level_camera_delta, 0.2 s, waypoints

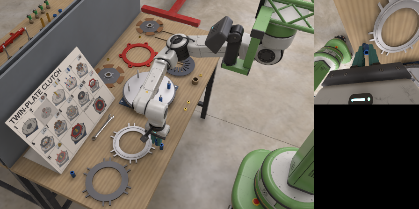R 2 1163 708, -1 100 0, -90 0 44, 16. Base. Camera 1250, 0 79 62, 100 0 0

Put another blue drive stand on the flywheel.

R483482547500500499484 B500500500
